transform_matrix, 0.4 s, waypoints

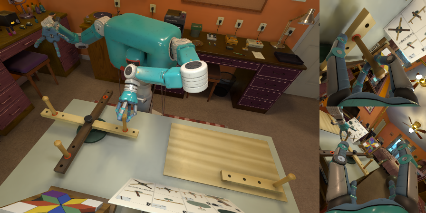R 373 -311 1114, 57 82 -7, 82 -57 -8, 126, tips 0 -73 123, 72 0 123, 0 72 123, -72 0 123. L 474 211 953, 73 26 -63, -35 94 -2, 13, tips 0 12 122, 75 0 122, 0 -14 123, -85 0 117. Base. Camera 802 525 1510, -63 -29 -72, -49 87 8
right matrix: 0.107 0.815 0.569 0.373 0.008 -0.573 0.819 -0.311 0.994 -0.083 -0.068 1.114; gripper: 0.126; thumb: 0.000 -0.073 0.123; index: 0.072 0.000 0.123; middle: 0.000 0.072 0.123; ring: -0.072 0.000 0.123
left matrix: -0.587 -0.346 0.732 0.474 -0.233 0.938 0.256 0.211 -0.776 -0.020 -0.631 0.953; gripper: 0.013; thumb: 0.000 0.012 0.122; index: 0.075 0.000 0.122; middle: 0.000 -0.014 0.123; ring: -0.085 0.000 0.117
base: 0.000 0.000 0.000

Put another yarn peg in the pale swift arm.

right matrix: 0.106 0.815 0.569 0.372 0.009 -0.573 0.819 -0.311 0.994 -0.082 -0.068 1.114
left matrix: -0.595 -0.346 0.726 0.469 -0.223 0.938 0.264 0.208 -0.772 -0.005 -0.635 0.963; gripper: 0.028; thumb: 0.000 0.022 0.122; index: 0.085 0.000 0.117; middle: 0.000 -0.024 0.123; ring: -0.090 0.000 0.113
